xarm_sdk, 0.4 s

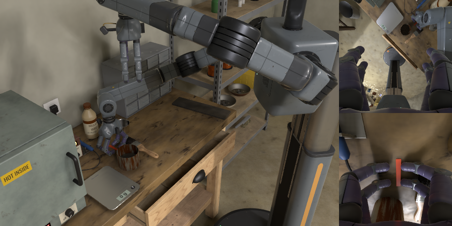R 753 -211 876, 1 0 -100, -70 -71 0, 23, tips 22 -21 156, 22 21 156, -22 21 156, -22 -21 156. L 617 -3 1408, 0 0 -100, 0 -100 0, 151, tips 22 88 176, 22 -88 176, -22 -88 176, -22 88 176. Camera 583 1065 1889, -7 -84 -54, -99 10 -2
right.set_servo_cartesian([753.3, -211.1, 876.0, -179.8, -0.3, -44.7])
right.set_gripper_position(131)
right.move_thumb(22.2, -21.3, 155.6)
right.move_index(22.1, 21.2, 155.6)
right.move_middle(-22.1, 20.9, 155.5)
right.move_ring(-22.1, -21.1, 155.5)
left.set_servo_cartesian([616.9, -2.7, 1407.6, -180.0, 0.0, 0.0])
left.set_gripper_position(850)
left.move_thumb(22.1, 87.6, 175.9)
left.move_index(22.1, -87.6, 175.9)
left.move_middle(-22.1, -87.6, 175.9)
left.move_ring(-22.1, 87.7, 175.9)

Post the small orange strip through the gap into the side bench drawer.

right.set_servo_cartesian([753.5, -211.2, 874.7, -179.8, -0.3, -44.7])
right.set_gripper_position(75)
right.move_thumb(22.2, -16.3, 155.6)
right.move_index(22.1, 16.2, 155.6)
right.move_middle(-22.1, 17.0, 155.6)
right.move_ring(-22.1, -15.5, 155.5)
left.set_servo_cartesian([617.0, -2.7, 1407.6, -180.0, 0.0, 0.0])
